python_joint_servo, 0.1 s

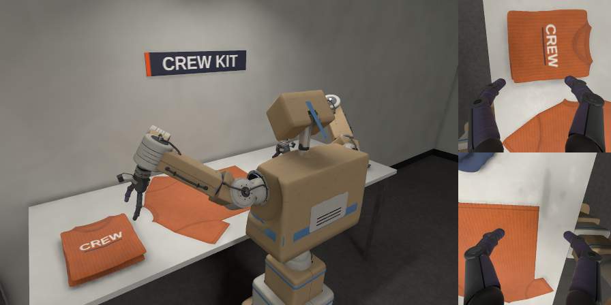R joints 132 30 -126 108 -67 28 -18, 389 -264 972, 0 0 -100, -100 0 0, 103, tips 0 -60 146, 0 59 147. L joints 148 51 -145 101 -84 8 -56, 388 536 1014, 13 36 -93, 99 -3 13, 103, tips 0 61 146, 0 -59 147. Torso joints 454. Base. Camera -617 747 1633, 77 -51 -37, -55 -83 1
right.servo_j([2.308, 0.531, -2.194, 1.878, -1.177, 0.495, -0.312])
right.gripper.move(0.103)
right.move_thumb(0.000, -0.060, 0.146)
right.move_index(0.000, 0.059, 0.147)
left.servo_j([2.582, 0.899, -2.525, 1.758, -1.470, 0.135, -0.979])
left.gripper.move(0.103)
left.move_thumb(0.000, 0.061, 0.146)
left.move_index(0.000, -0.059, 0.147)
torso.move(0.454)
base.move(0.000, 0.000, 0.000)

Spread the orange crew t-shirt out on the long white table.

right.servo_j([2.283, 0.533, -2.197, 1.881, -1.166, 0.468, -0.308])
right.gripper.move(0.088)
right.move_thumb(0.000, -0.054, 0.146)
right.move_index(0.000, 0.048, 0.147)
left.servo_j([2.565, 0.896, -2.477, 1.857, -1.478, 0.171, -0.859])
left.gripper.move(0.089)
left.move_thumb(0.000, 0.056, 0.146)
left.move_index(0.000, -0.048, 0.147)
